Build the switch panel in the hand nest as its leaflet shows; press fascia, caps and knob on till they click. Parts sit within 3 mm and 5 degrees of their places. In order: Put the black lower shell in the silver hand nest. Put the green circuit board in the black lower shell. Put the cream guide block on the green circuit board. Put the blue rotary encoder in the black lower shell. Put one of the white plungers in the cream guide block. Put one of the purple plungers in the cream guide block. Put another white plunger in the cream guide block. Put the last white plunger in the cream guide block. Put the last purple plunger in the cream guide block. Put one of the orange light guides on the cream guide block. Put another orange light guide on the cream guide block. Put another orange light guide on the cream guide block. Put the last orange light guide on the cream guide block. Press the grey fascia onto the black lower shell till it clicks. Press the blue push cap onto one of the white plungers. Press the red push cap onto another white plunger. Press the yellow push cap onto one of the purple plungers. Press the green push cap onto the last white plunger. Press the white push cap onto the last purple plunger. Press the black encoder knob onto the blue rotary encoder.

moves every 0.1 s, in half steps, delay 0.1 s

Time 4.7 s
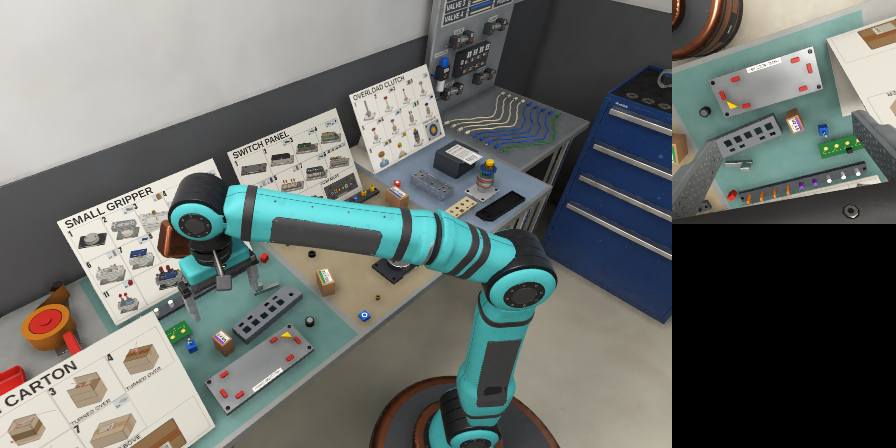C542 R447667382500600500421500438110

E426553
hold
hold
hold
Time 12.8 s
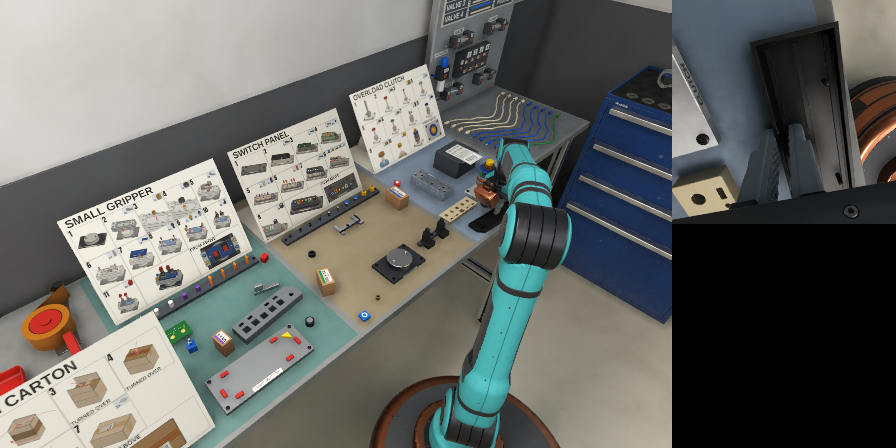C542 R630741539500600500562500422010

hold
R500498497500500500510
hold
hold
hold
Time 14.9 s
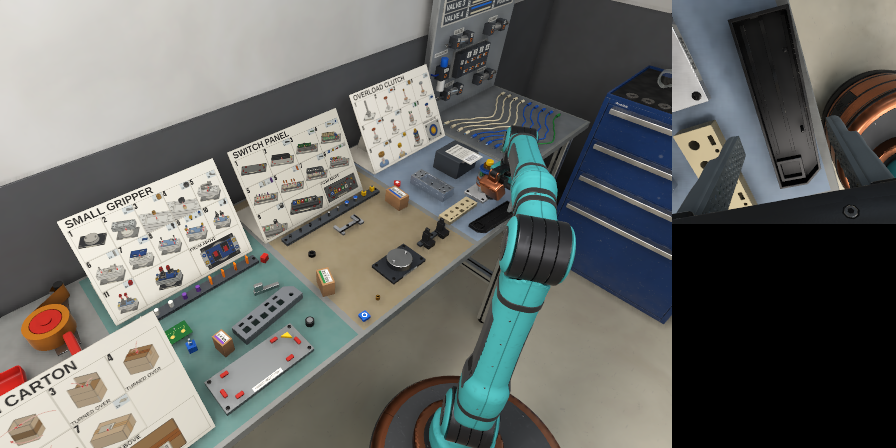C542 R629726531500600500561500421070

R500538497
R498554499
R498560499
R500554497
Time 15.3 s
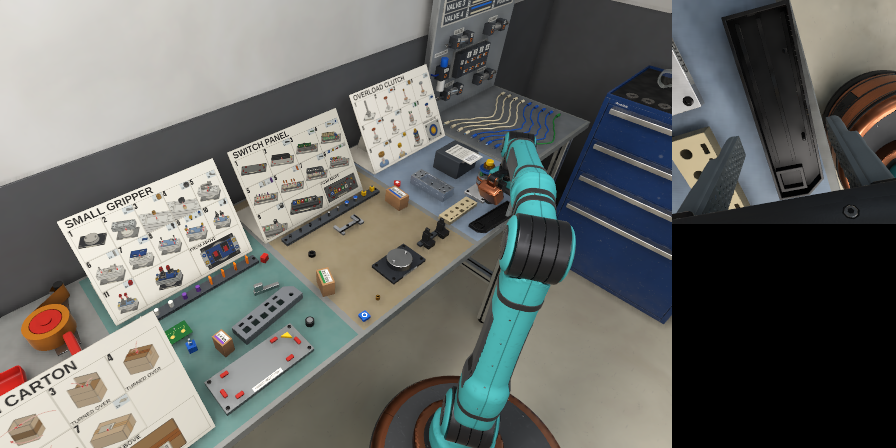C542 R629733531500600500561500421070

R500536497
R499522494
R500510497
hold
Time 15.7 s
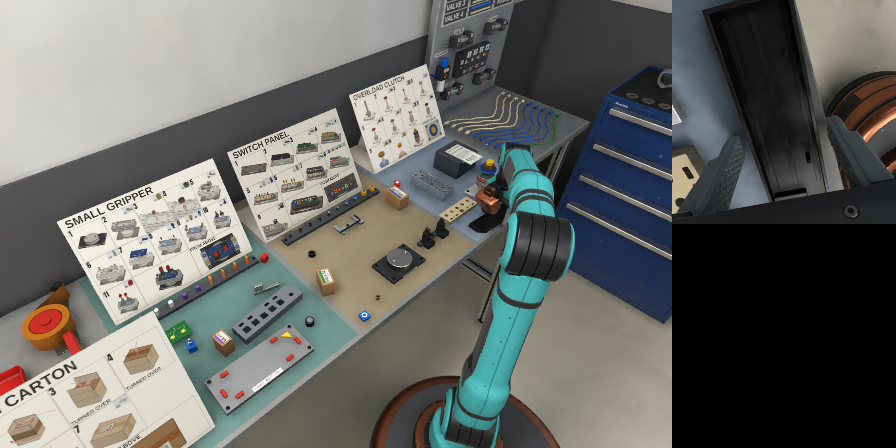C542 R629740530500600500561500421070

hold
hold
R500498497500500500460
R500498497500500500460
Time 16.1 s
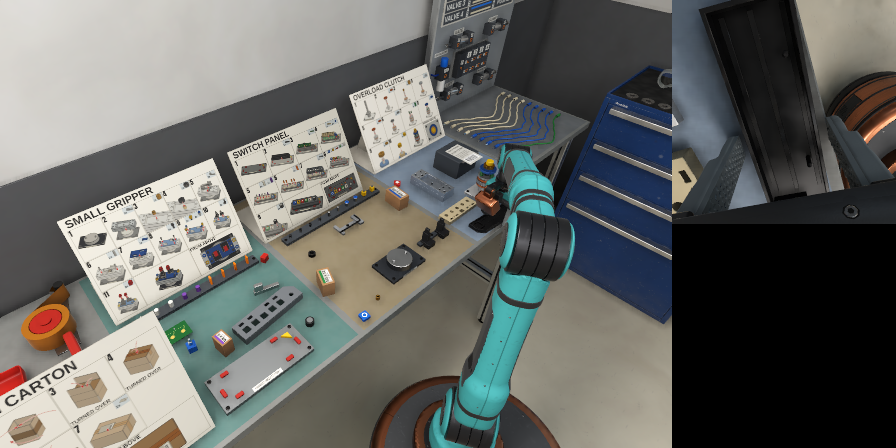C542 R629741530500600500561500421068

R500498497500500500460
R500498497500500500490
R500498497500500500490
R500498497500500500490
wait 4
R498486499
R498472499
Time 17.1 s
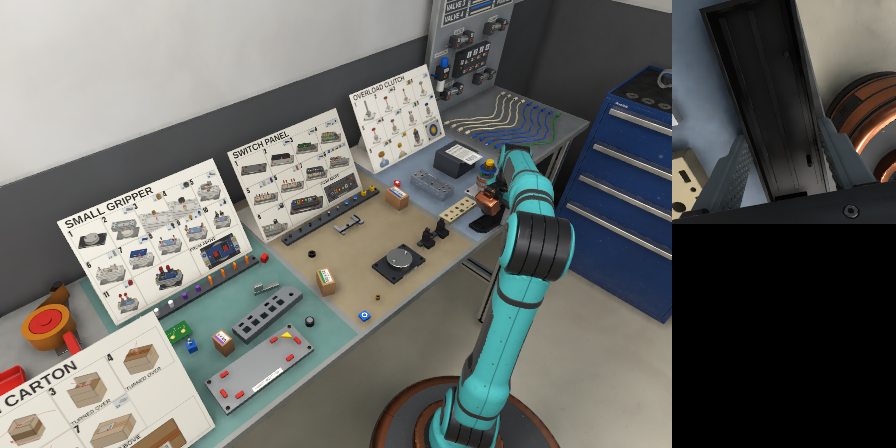C542 R629740531500600500561500421055

R500448497
R498428496500502500500
R492410491500512500500
R482402484500524500500
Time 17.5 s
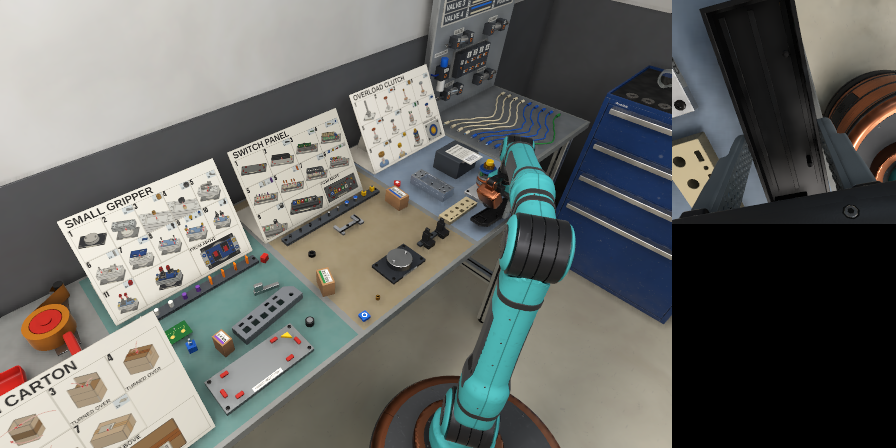C542 R628728530500600500558500419055

R459402464500542500500
R433408445500554500500
R407424425500566500500
R392442414500570500500
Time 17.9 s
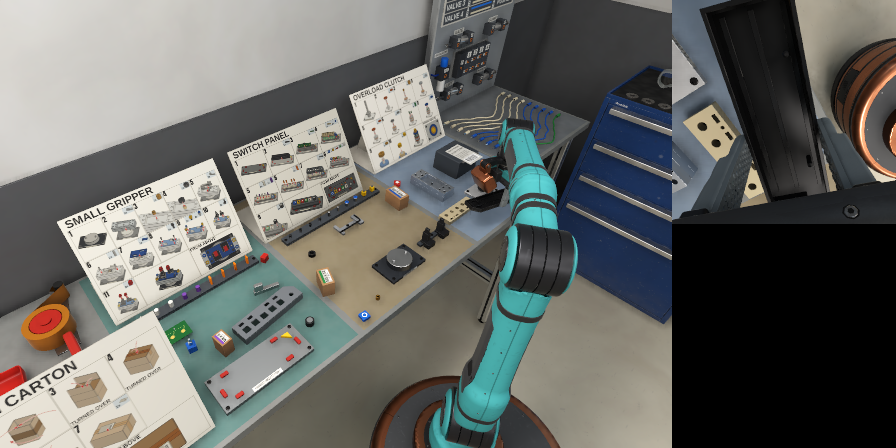C542 R618714522500600500533500406055

R383462404500570500500
R379474403500568500500
R377482399500564502500
R377486401500560502500
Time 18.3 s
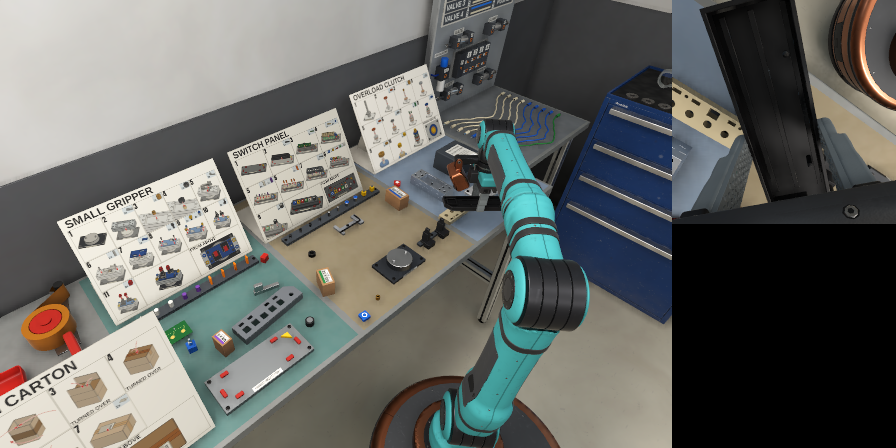C542 R597708506501600500491500400055

R379490401500556502500
R378492400500552502500
R377494401501550502500
R376494400501548502500
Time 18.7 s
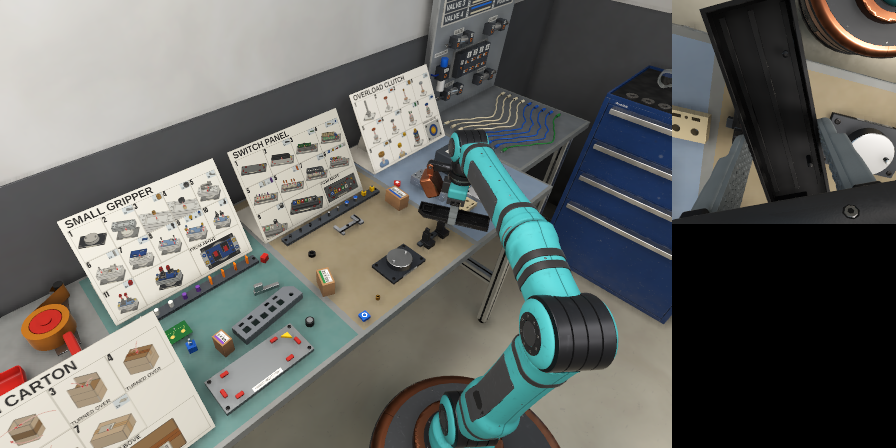C542 R576707488501600500459501409055

R376496400499546503500
R377496401499544503500
R382498405499544503500
R386500408500542503500
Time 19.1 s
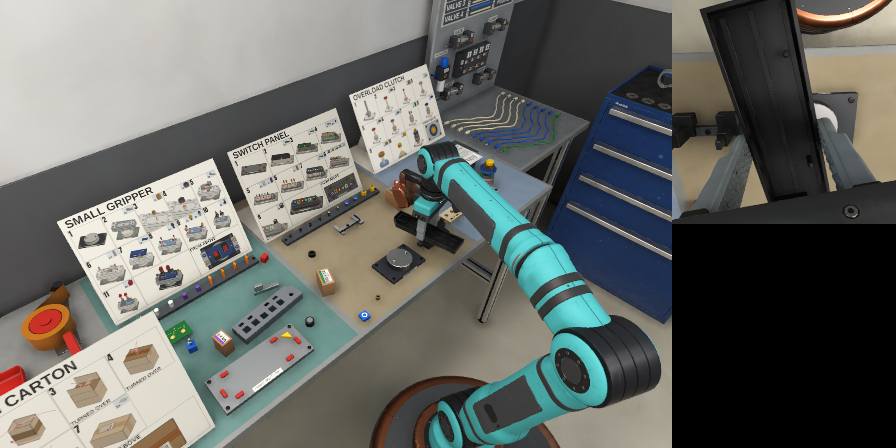C542 R554706471501600500435501424055

R388500409500540503500
R388500408500540503500
R388498410499540501500
R387500410499540502500
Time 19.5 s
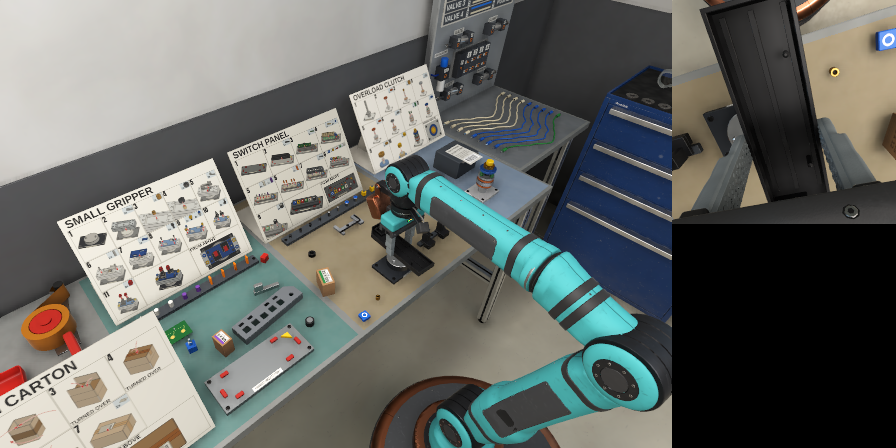C542 R532706453501600501416502445055

R387500410498540503500
R386502407498542503500
R383500405498544504500
R379502403499546502500
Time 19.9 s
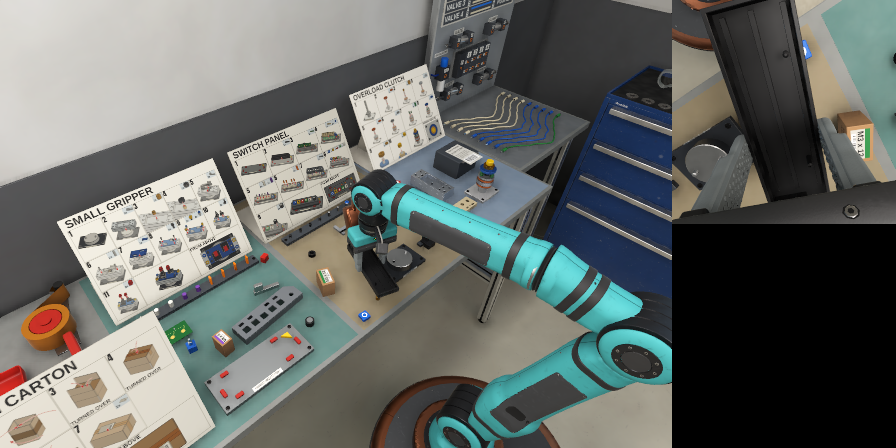C542 R514707439501600501406501466055

R376504402497548501500
R376506402498550501500
R375508401498554502500
R377510400498556502500
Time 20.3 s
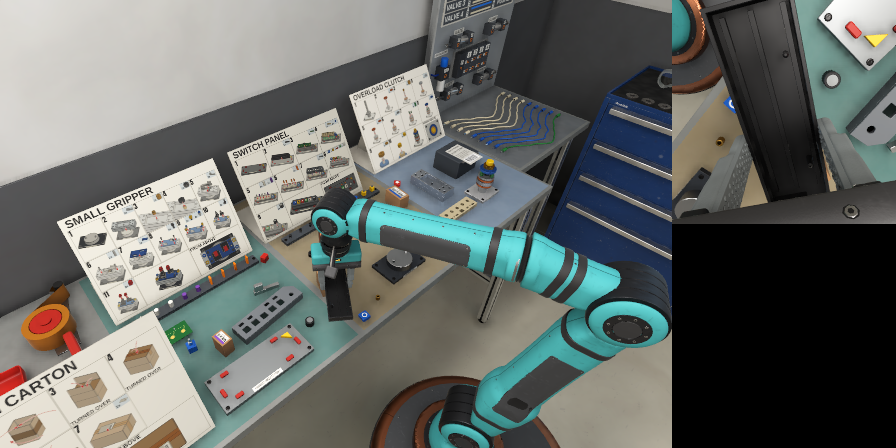C542 R493708423501600500400501496055

R378514399498560502500
R377522402498564502500
R379530404498570502500
R384546407498572500500
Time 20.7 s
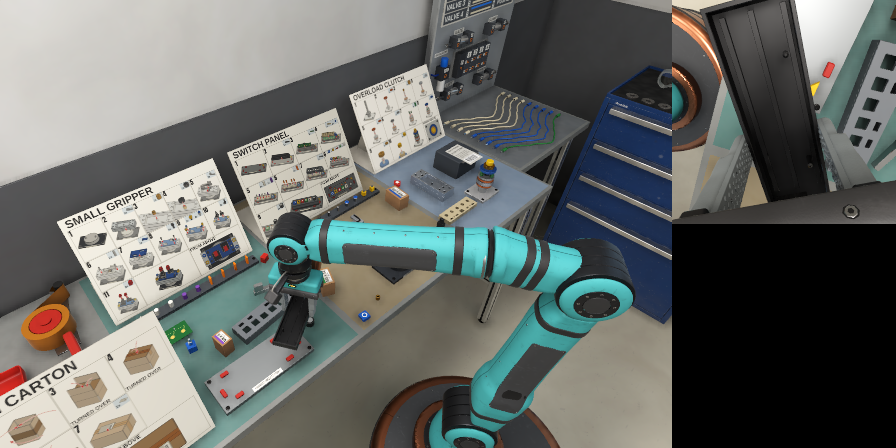C542 R471711405500600500406500535055

R396564415498570501500
R417584432498562501500
R441592453498550501500
R469588474498534501500
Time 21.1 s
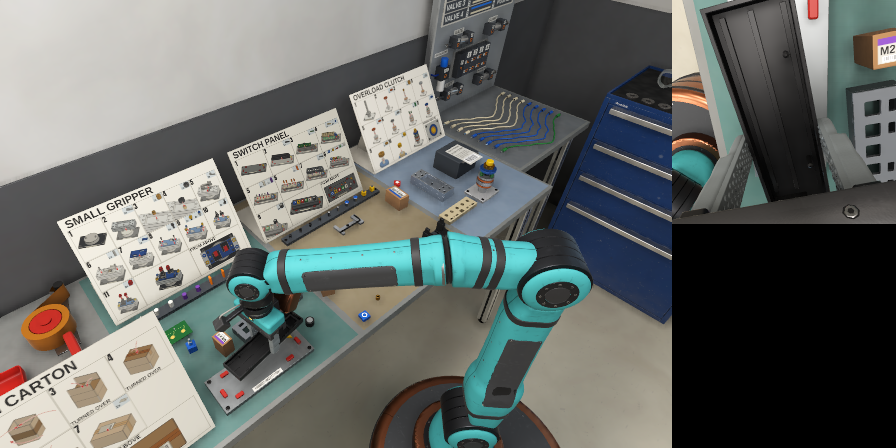C542 R454726392501600500429501570055

R486572488499518501500
R497546497
R501524499501502501500
hold
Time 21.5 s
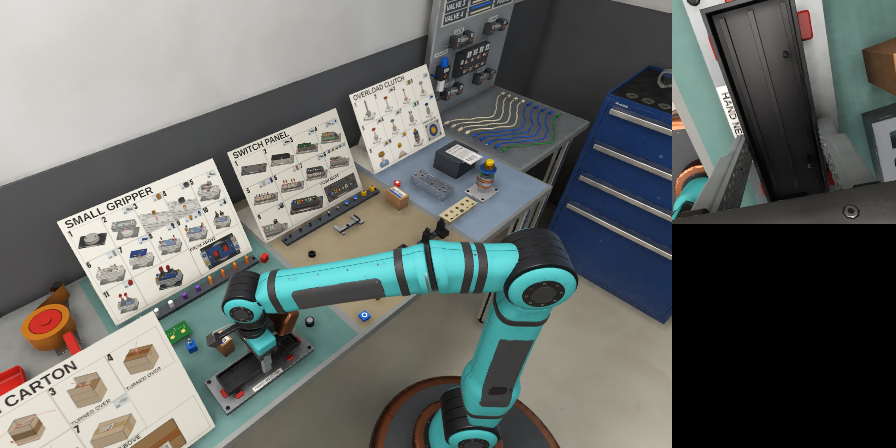C542 R453735391500600500433500574055

hold
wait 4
R504496501
hold
hold
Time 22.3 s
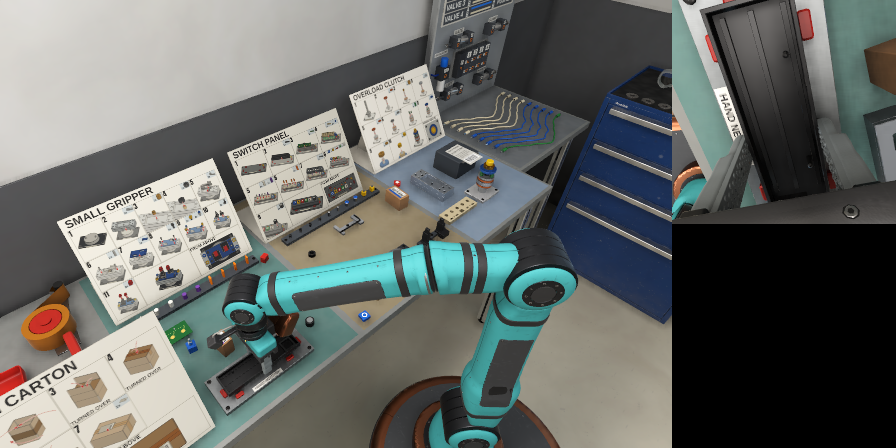C542 R454735391500600500433500574055

R504498501
hold
hold
R501500501
R501502501
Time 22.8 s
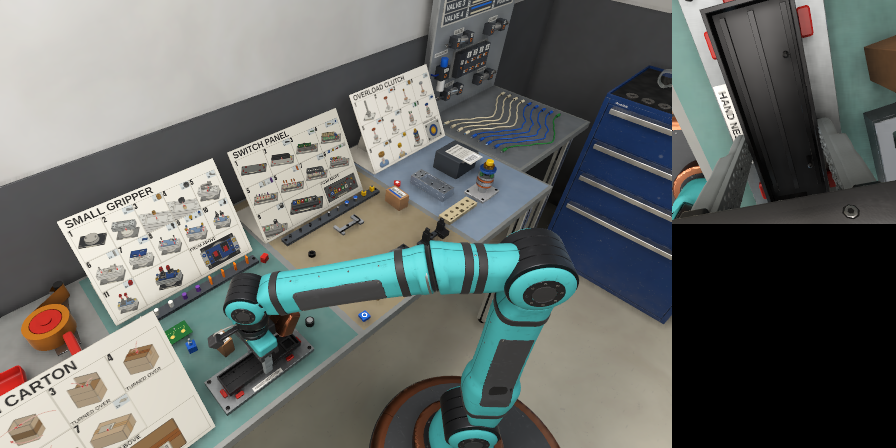C542 R454735392500600500433500574055

R501506501
R503506500
R503508500
R503508500
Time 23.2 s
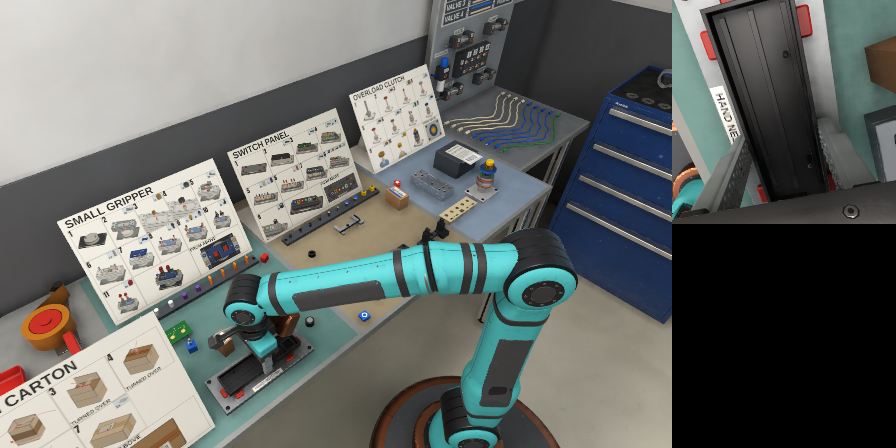C542 R454736392500600500433500574055

R501508499
R501510499
hold
hold
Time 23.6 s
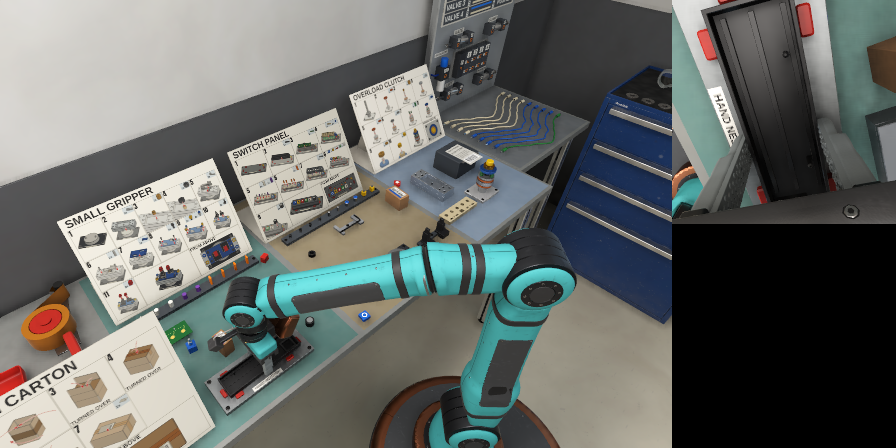C542 R454737392501600502432499574055

R501504499
R501500499494502503500
R501496499
R503492497
R503490497496500504500
R503488500
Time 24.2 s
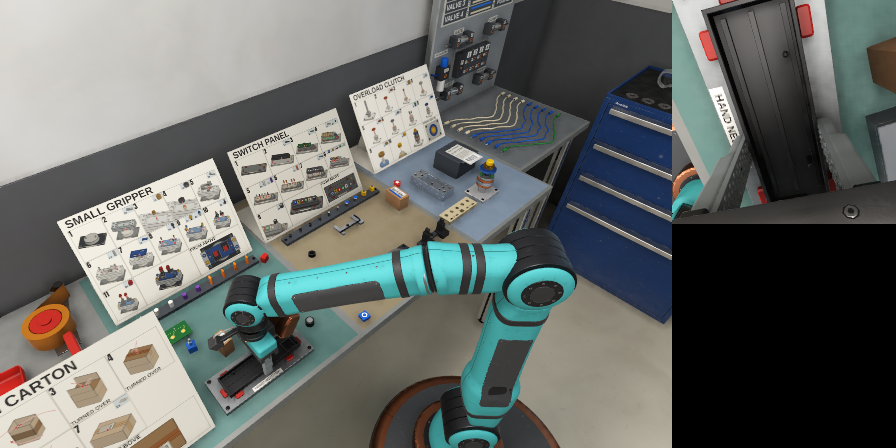C542 R454736391499600499433500574055

hold
hold
R503496500
hold
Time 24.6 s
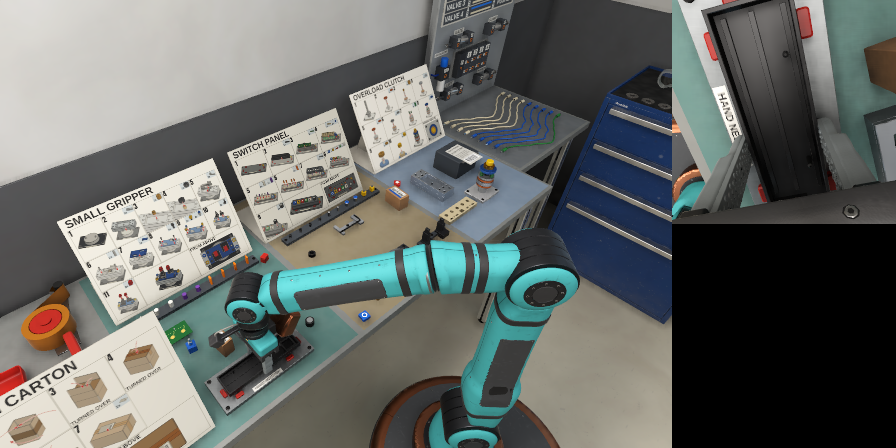C542 R454735392499600499433500574055

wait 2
R501498499499502501500
hold
R503502500
R503504500
R503508500
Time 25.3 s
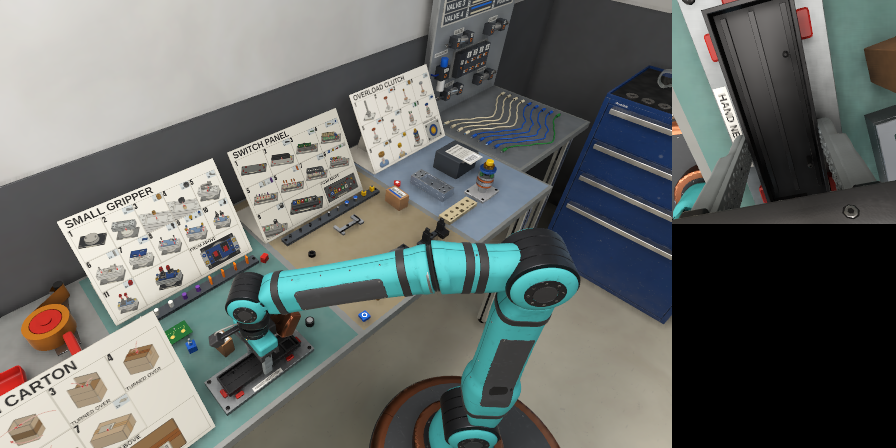C542 R454736392498600498433500574055

R501508499
R503506500
R503504500
R503500500
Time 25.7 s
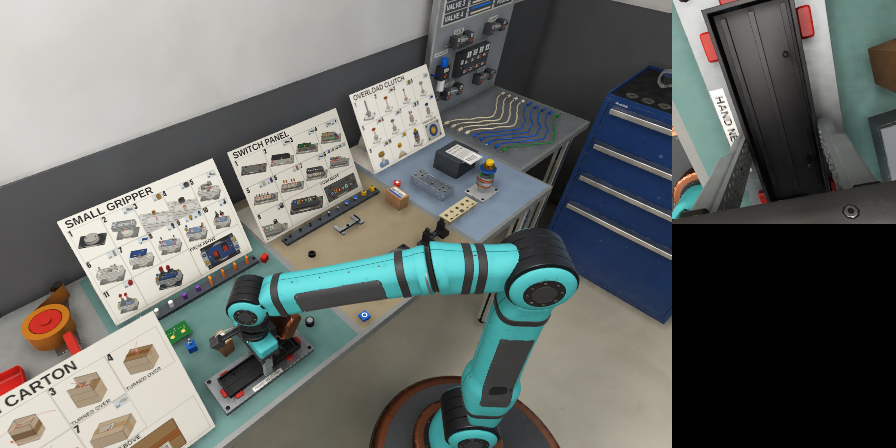C542 R454738392498600498433500574055

hold
hold
R503498500500500500510
hold
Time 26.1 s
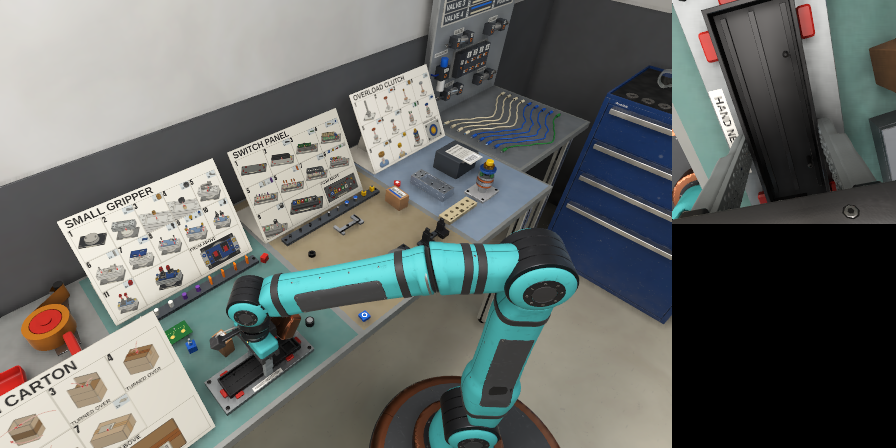C542 R454738391498600498433500574065

hold
hold
R503496500
R503488500
R501474499
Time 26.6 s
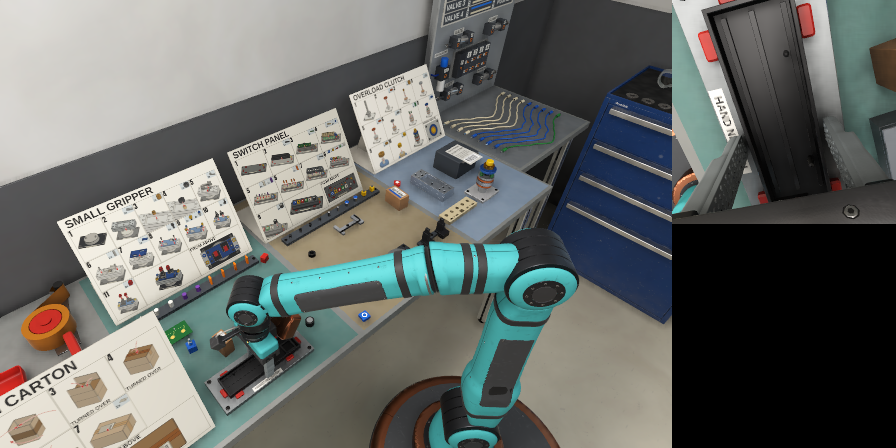C542 R454738391498600498433500574065

R501452499
R500432500
R500420503500498500500
R493416507501494499463
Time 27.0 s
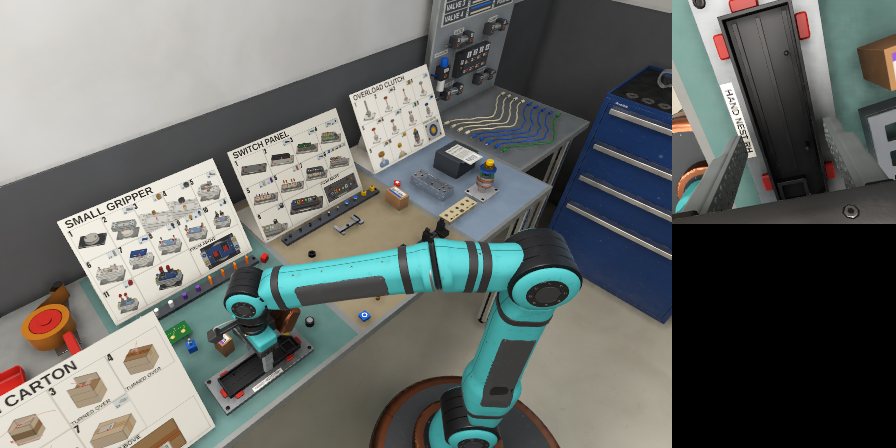C542 R453728392498600498433500574065

R475412515504480496500
R452410529504462496500
R424418543500440500500
R405432556494426505500
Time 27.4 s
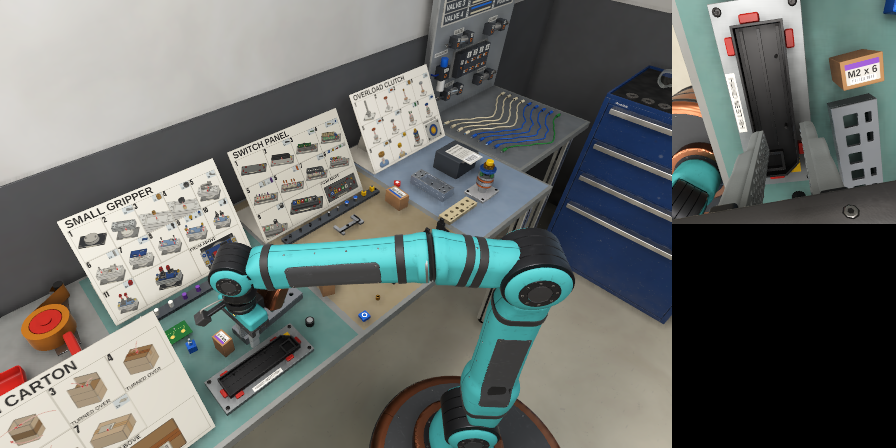C542 R446712396500600500420500560028

R392448563489422506500
R384462571489424504500
R378476570493430503500
R375490565495434504500
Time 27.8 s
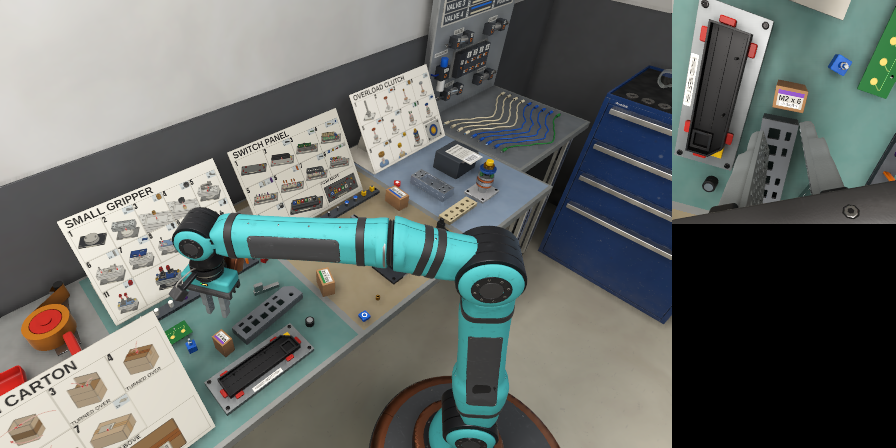C542 R426705408500600493401501517028

R372510546498432502500
R371530525502428502500
R376552500506424502500
R386566481508424503500
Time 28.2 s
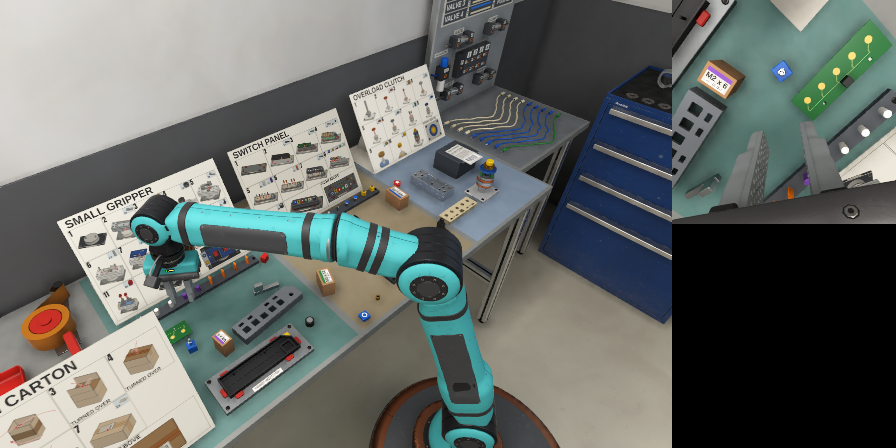C542 R403709414502600494403501474028

R404570470507428504500
R424566469507438505500
R453550477504452505500
R476536486504468505500
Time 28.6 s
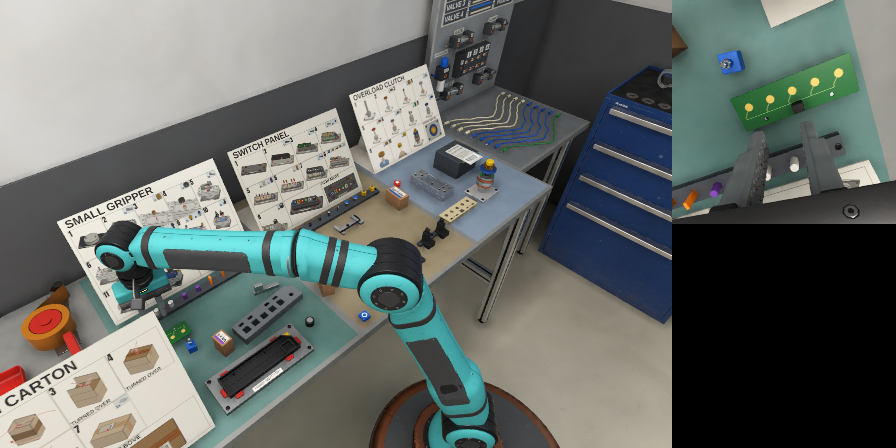C542 R387722409502600499423501436028

R492522494502484504500
R500514497500494503500
hold
hold
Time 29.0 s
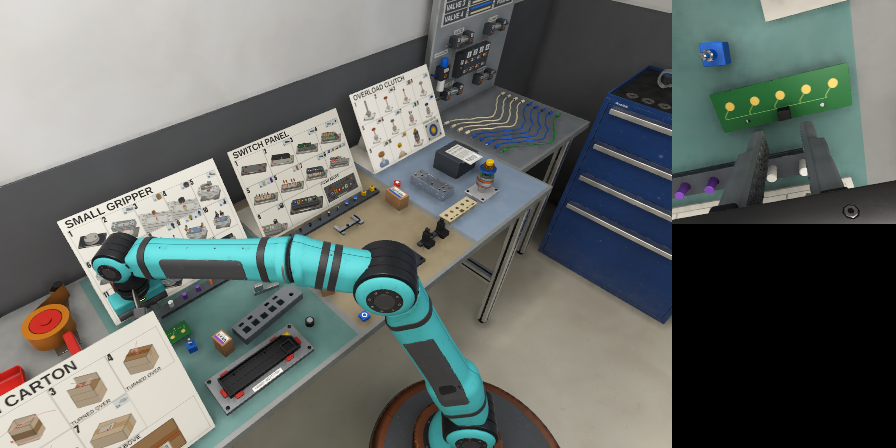C542 R387725408501600500426500433028

hold
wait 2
R503504500
R501516501
R501536501
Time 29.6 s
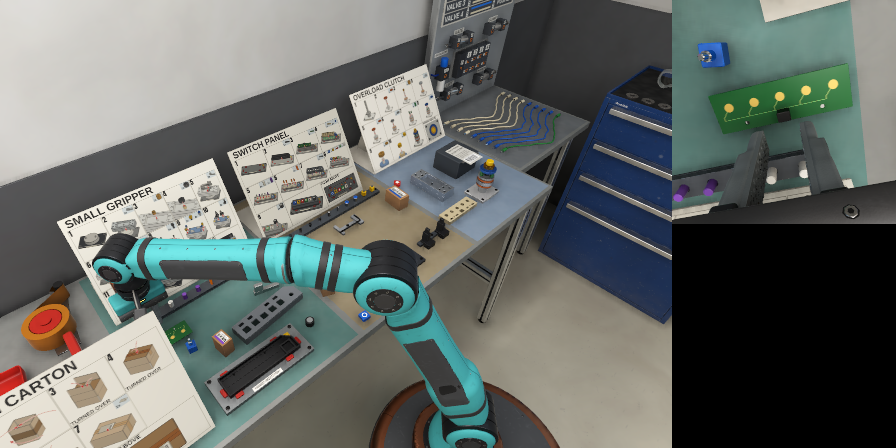C542 R387726408501600500426500433028

R501550501501500501500
R504556501
R501550501
R503536500
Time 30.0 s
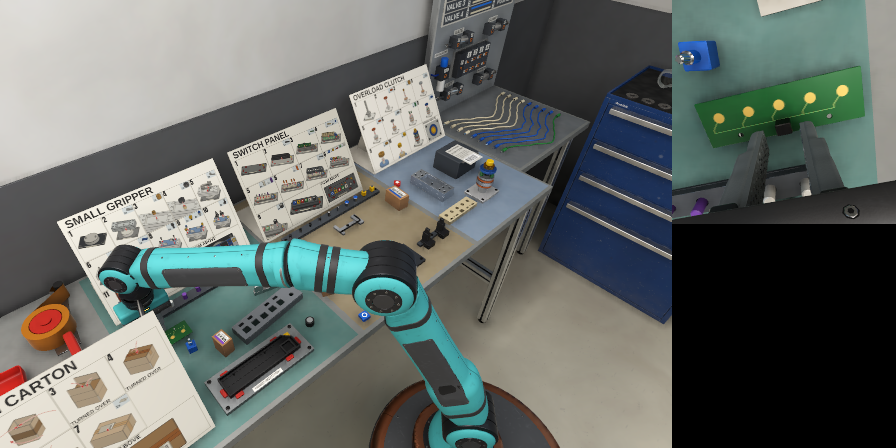C542 R387735409500600500426500433028

R501522501
R503510500
hold
hold
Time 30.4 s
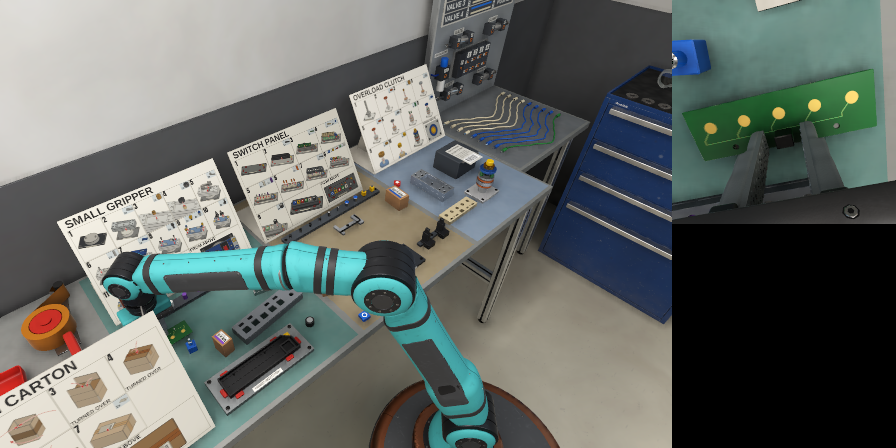C542 R386739409500600500426500433028

R503498500499498501472
hold
hold
hold
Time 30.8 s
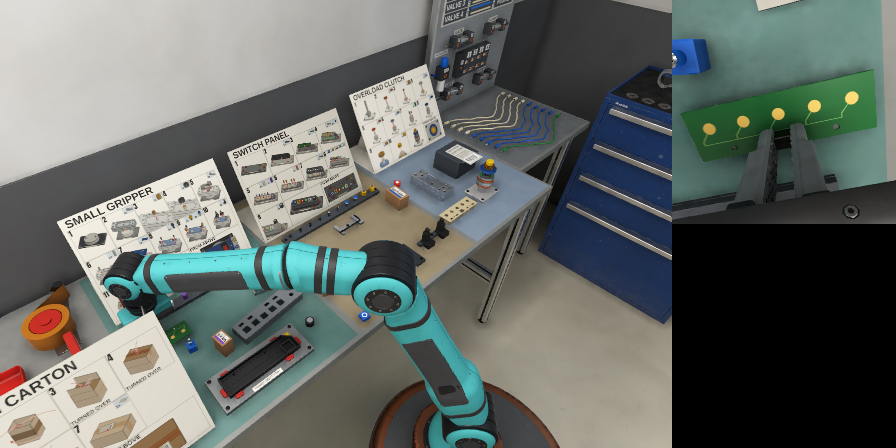C542 R386739409500600500426500432013

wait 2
R501486499
R503472500
R503452500501502501500
R507438501
R519426506
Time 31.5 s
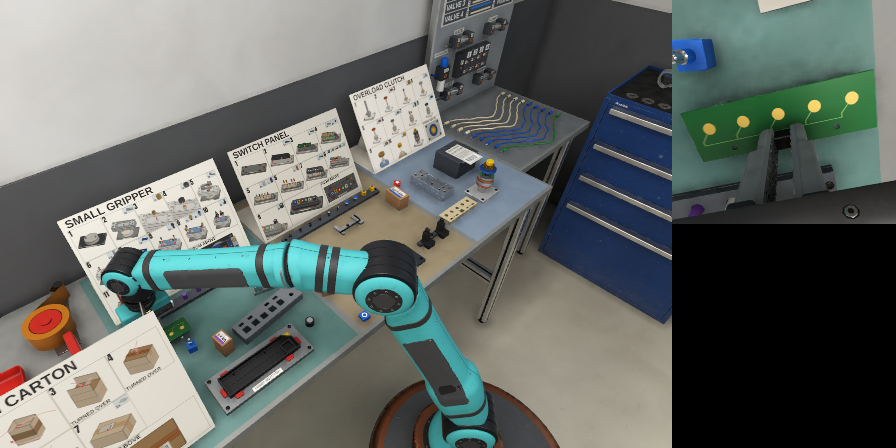C542 R387733409499600500426500433013

R539420514
R568418526501496501500
R591422531501490501500
R612430529501488501500
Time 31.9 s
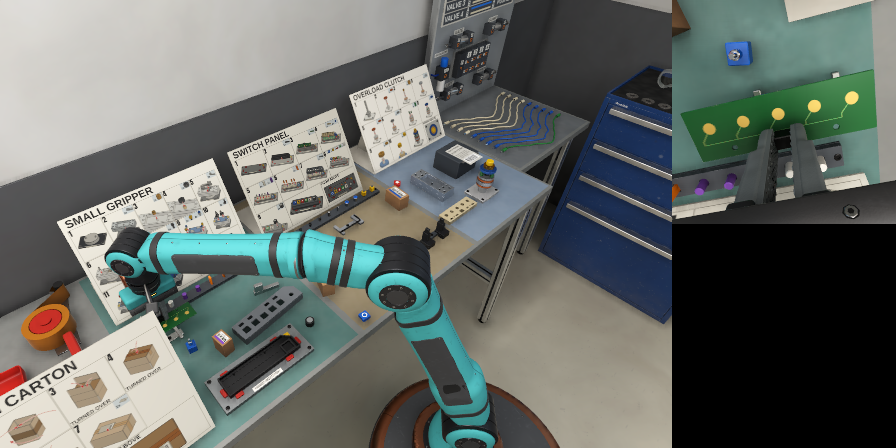C542 R396719413499600501427499431013

R622442516500490500500
R629460495
R627478473501500499500
R624496452503504500500
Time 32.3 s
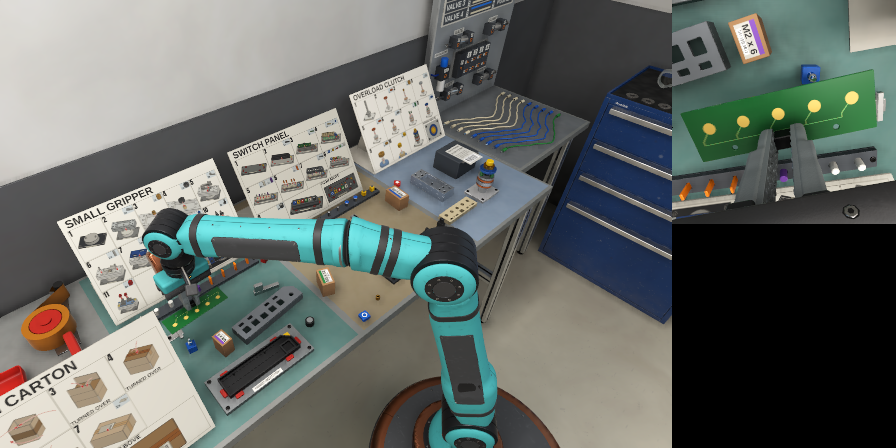C542 R421711412498600501430500429013

R620512439504504501500
R614526430501504501500
R603540422499504499500
R586558422496506496500
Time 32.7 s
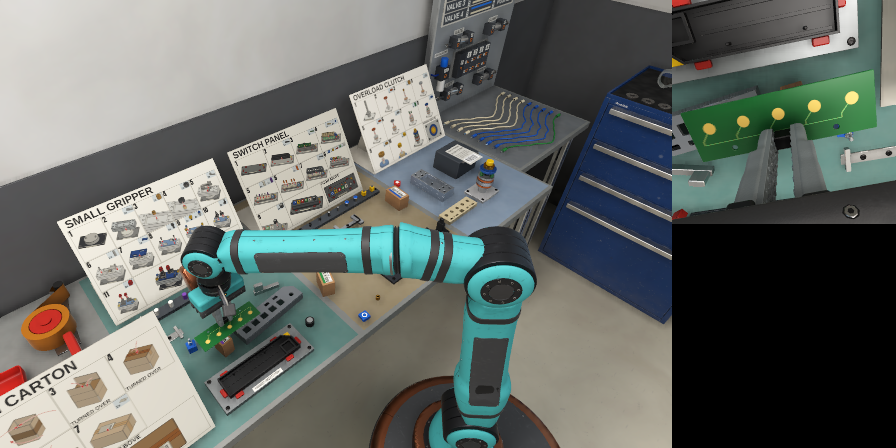C542 R438716401498600502428500430013

R570572428494508494500
R547576451
R527568471
R512546490
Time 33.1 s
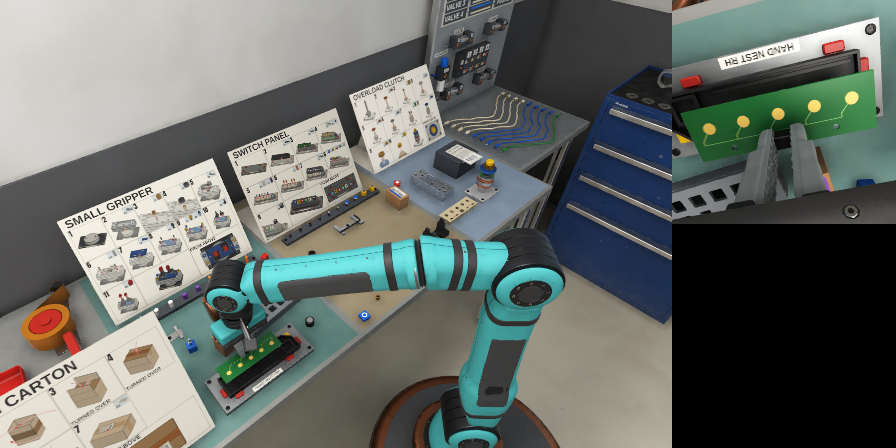C542 R447729391500600500426500433013

R505526494
R503508500
hold
hold
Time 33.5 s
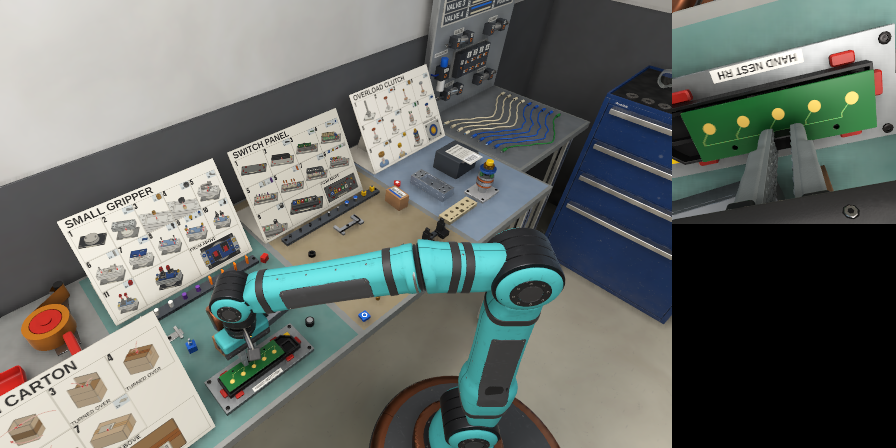C542 R448733391500600500426500433013

hold
R501498499
R501500499
R501506499
R503510500
R503514500
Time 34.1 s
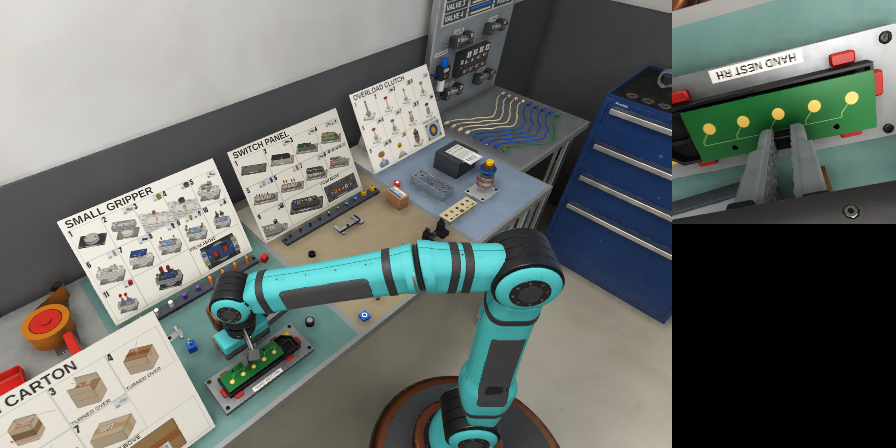C542 R447733391500600500426500433013

R503512500
R503510500
hold
R503502500
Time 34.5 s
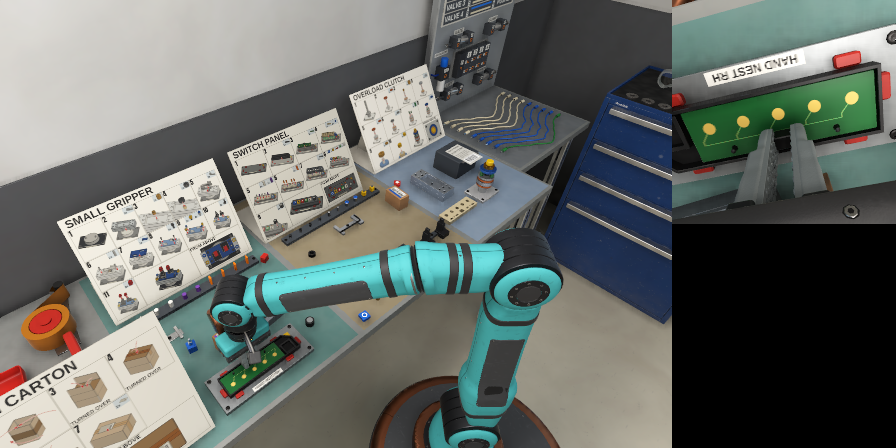C542 R448736391500600500426500433013

hold
hold
R501498499501500501510
hold
hold
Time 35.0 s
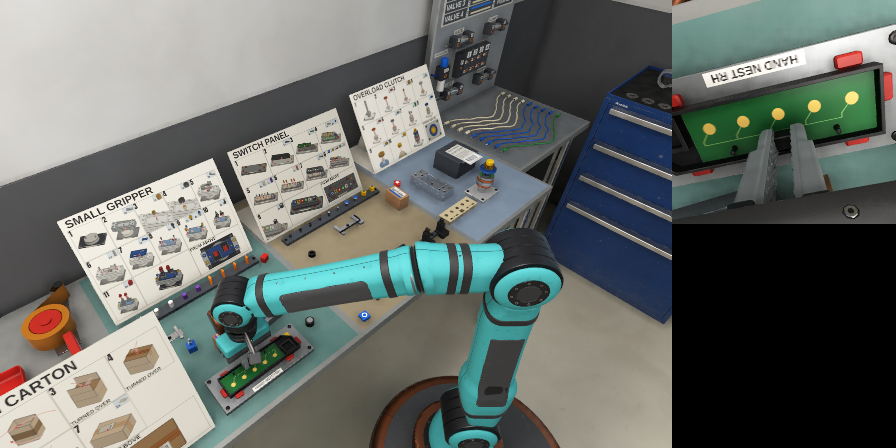C542 R447736391500600500426500433013

hold
hold
hold
R503496500
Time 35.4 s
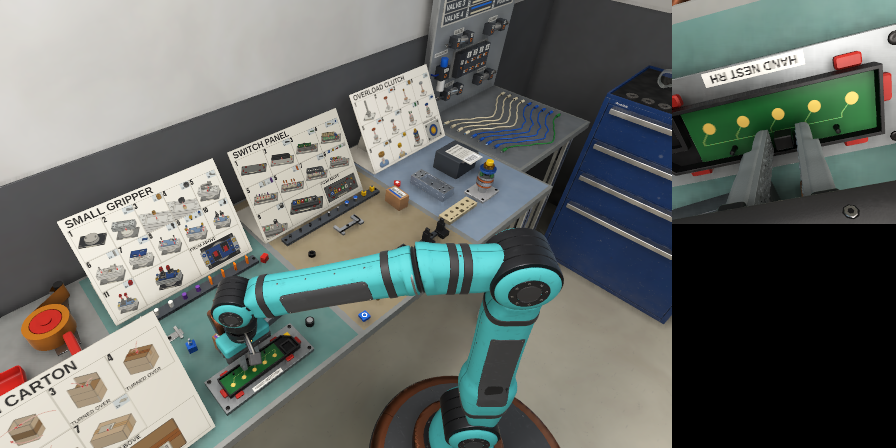C542 R447736391500600500426500433023

R503486500
R503472500
R503448500
R501430501
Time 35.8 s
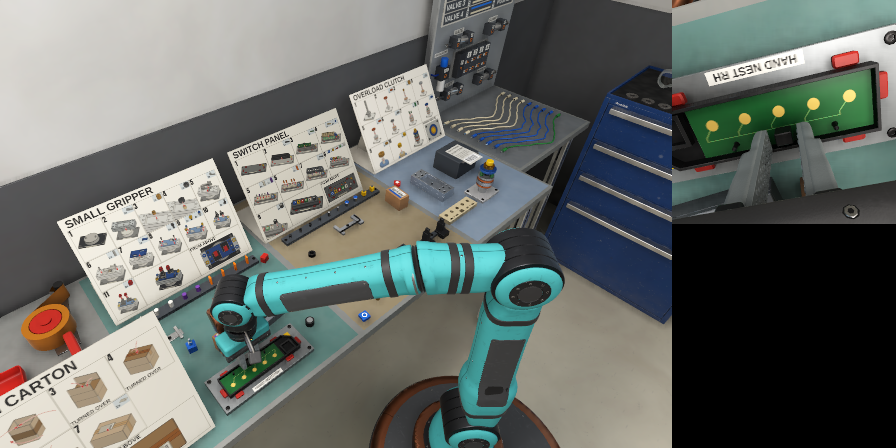C542 R447731391499600500426500433023

R504420504500496500500
R510422509500492500538
R531426526499482499500
R552428547500474500500
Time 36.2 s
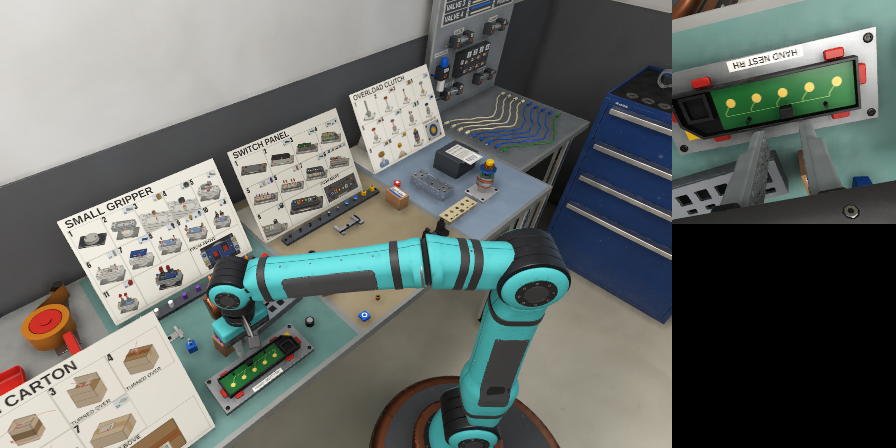C542 R449719392500600500429500430048

R575440569500468500500
R588454584500466500500
R597470591500466500500
R599480593500466500500
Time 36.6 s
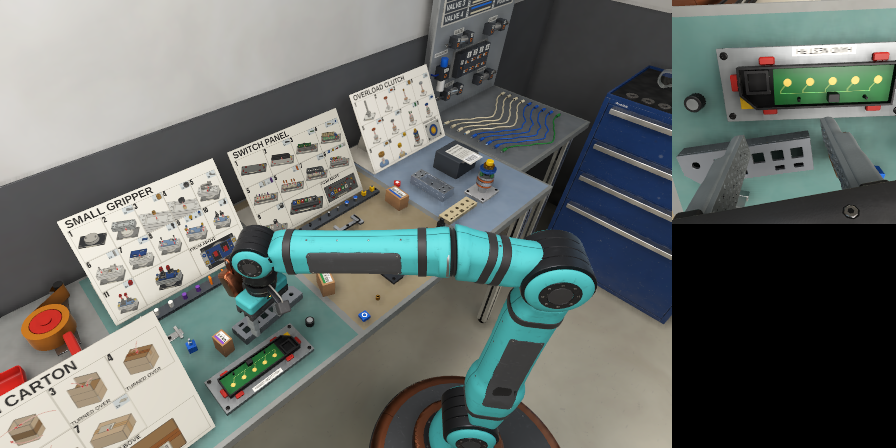C542 R463710406499600500445499417061

R600486592500468500500
R600490594502470499500
R599492595502472499500
R599492595502474499500
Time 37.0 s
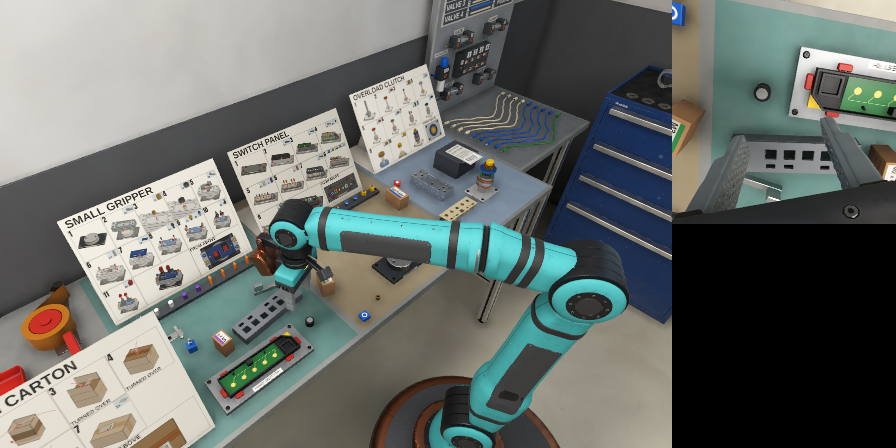C542 R480708423499600499462499408061

R600494595502476499500
R601496595502476499500
R601498595502478499500
R600496594502478499500
